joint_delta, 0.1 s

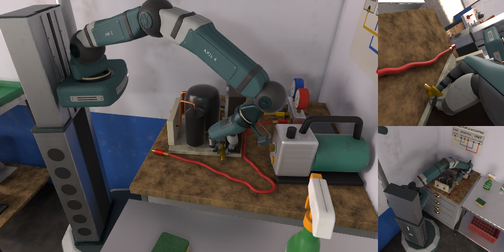R joints 34 64 58 97 152, 500 -293 252, 10 27 -96, -98 21 -4, 4, tips 15 34 124, 16 60 125, 6 44 67. Torso joints 680. Base. Camera 402 -918 735, 0 85 -53, 100 -1 -2

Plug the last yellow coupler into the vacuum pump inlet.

R500500500500500496t504531486i506469485m500500496 B500500500
